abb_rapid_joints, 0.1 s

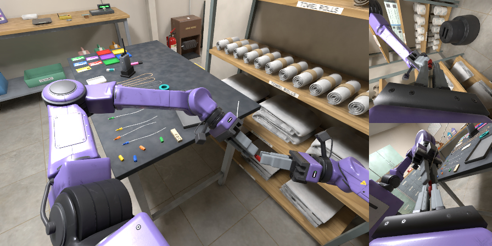R joints 101 1 47 58 69 -95 121, 481 140 138, -54 84 -2, 73 46 -51, 11. L joints 144 79 31 120 140 49 172, 463 181 148, 22 -86 -47, 12 50 -86, 16. Torso joints 616. Camera 105 62 558, 49 55 -68, 75 -66 0
T_ROB_R: MoveAbsJ [100.8,0.6,46.6,58.1,68.8,-95.4,121.0], vmax, fine, tool0;
T_ROB_R: g_MoveTo 11.0;
T_ROB_L: MoveAbsJ [144.4,79.2,31.2,120.0,140.0,49.5,172.0], vmax, fine, tool0;
T_ROB_L: g_MoveTo 15.6;
Set_torso [615.7];

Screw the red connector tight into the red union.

T_ROB_R: g_MoveTo 5.2;
T_ROB_L: MoveAbsJ [144.3,79.2,31.3,120.0,140.1,49.5,172.0], vmax, fine, tool0;
T_ROB_L: g_MoveTo 0.0;
